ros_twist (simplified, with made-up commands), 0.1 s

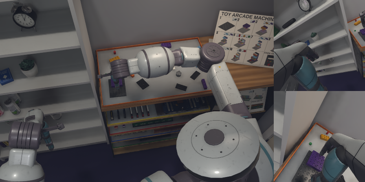R 793 59 72, -4 2 -100, 94 -34 -5, 47, tips 21 12 153, 21 103 154, 8 55 93. L 561 473 274, 0 0 -100, -100 0 0, 119, tips 21 14 152, 30 -130 154, 6 -130 154. Camera 28 340 1183, 49 -26 -83, -47 -88 0

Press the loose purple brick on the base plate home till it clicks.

right_twist: {linear: {x: -0.053, y: -0.003, z: 0.009}, angular: {x: 0.00, y: 0.19, z: 0.01}}
right_gripper: {position: 0.046}
right_thumb: {thumb_x: 0.000, thumb_y: 0.000, thumb_z: 0.000}
right_index: {index_x: 0.000, index_y: 0.000, index_z: 0.000}
right_middle: {middle_x: 0.000, middle_y: 0.000, middle_z: 0.000}
left_twist: {linear: {x: 0.000, y: 0.001, z: 0.000}, angular: {x: 0.00, y: 0.00, z: 0.00}}
left_gripper: {position: 0.119}
left_thumb: {thumb_x: 0.000, thumb_y: 0.000, thumb_z: 0.000}
left_index: {index_x: 0.000, index_y: 0.000, index_z: 0.000}
left_middle: {middle_x: 0.000, middle_y: 0.000, middle_z: 0.000}
